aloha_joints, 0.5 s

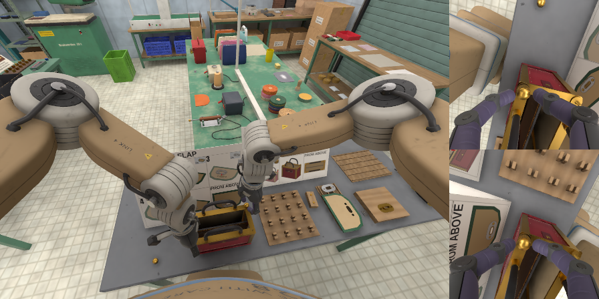R joints 91 -1 -119 89 -60 2 -27, 349 -77 165, 0 0 -100, -89 -46 0, 20, tips 0 -19 145, 0 18 146. L joints 92 -1 -121 118 -61 -12 52, 236 98 166, 0 0 -100, 89 46 0, 21, tips 0 19 146, 0 -19 146. Torso joints 663. Base. Head 0 48. Camera 95 0 730, 67 0 -74, 0 -100 0
[1.603, -0.011, -2.109, 2.058, -1.071, -0.218, 0.912, 0.17, 0.000, 0.019, 0.146, 0.000, -0.019, 0.146, 1.594, -0.018, -2.084, 1.552, -1.056, 0.027, -0.477, 0.16, 0.000, -0.019, 0.145, 0.000, 0.018, 0.146, 0.663, 0.000, 0.000, 0.000, -0.001, 0.837]

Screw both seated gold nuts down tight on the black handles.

[1.547, 0.020, -2.053, 2.050, -1.143, -0.241, 1.625, 0.18, 0.000, 0.020, 0.146, 0.000, -0.019, 0.147, 1.663, -0.063, -2.204, 1.569, -0.931, 0.090, -1.151, 0.19, 0.000, -0.021, 0.146, 0.000, 0.020, 0.147, 0.664, 0.000, 0.000, 0.000, 0.000, 0.837]
